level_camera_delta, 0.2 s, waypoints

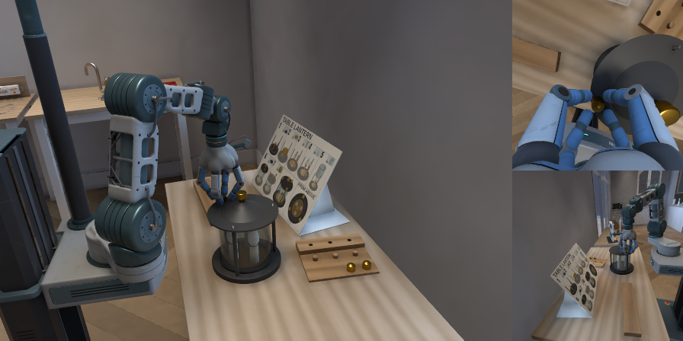R -129 592 1096, 0 100 0, -16 0 -99, 33, tips 0 -26 158, 26 0 157, 0 26 157, -26 0 157. Base. Camera 785, -2 43 90, 100 5 0

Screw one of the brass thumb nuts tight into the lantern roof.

R500499500500465500499t500500500i500500500m500499500r500500500 B500500500
